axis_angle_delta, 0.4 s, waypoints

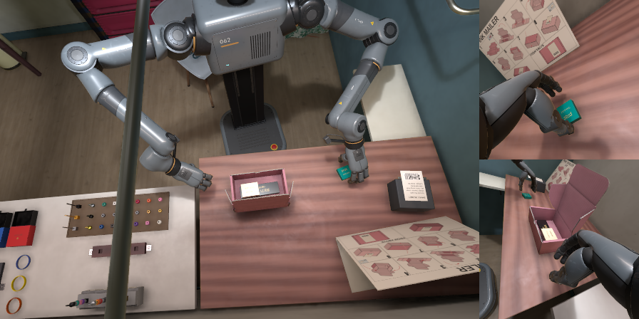R 455 -265 922, -17 20 -97, 75 66 0, 26, tips 17 25 124, 25 68 125, 6 68 125, -14 68 121. L 554 284 859, -1 0 -100, -99 -16 1, 73, tips 17 -2 124, 28 -91 125, 6 -91 125, -17 -91 121. Base. Camera 782 -101 1858, -35 -1 -94, 22 97 -10

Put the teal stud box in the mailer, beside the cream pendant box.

right position: 0.0 0.0 0.0; gripper: 2.6; thumb: 0.1 0.0 0.0; index: 0.0 0.0 0.0; middle: 0.0 0.0 0.0; ring: 0.0 0.1 0.0
left position: -0.2 -0.2 -3.8; rotation: 0.05 0.01 -1.00 1.7; gripper: 6.2; thumb: 0.0 -0.5 0.0; index: 0.0 0.5 0.0; middle: 0.0 0.9 0.0; ring: 0.0 0.7 0.0
base: 0.0 0.0 0.0
